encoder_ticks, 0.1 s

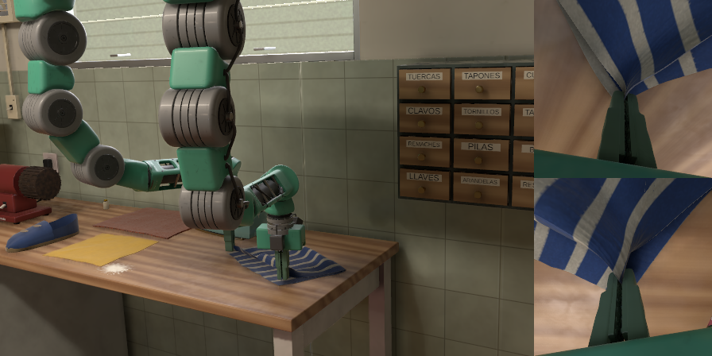R joints -20 -20 20 88 146 106 144, 339 -116 6, 1 0 -100, 38 -92 1, 3. L joints -11 -7 28 63 149 102 91, 440 151 4, 0 -1 -100, -93 -37 0, 2. Torso joints 511. Base. Camera -844 -1056 579, 76 62 -20, 63 -78 -5
1825,1822,2276,3046,3711,3252,3683,3,1926,1970,2372,2770,3738,3211,3080,2,511,0,0,2048

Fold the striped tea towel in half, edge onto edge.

1827,1823,2274,3043,3711,3253,3685,0,1926,1971,2370,2768,3736,3210,3083,0,511,0,0,2048
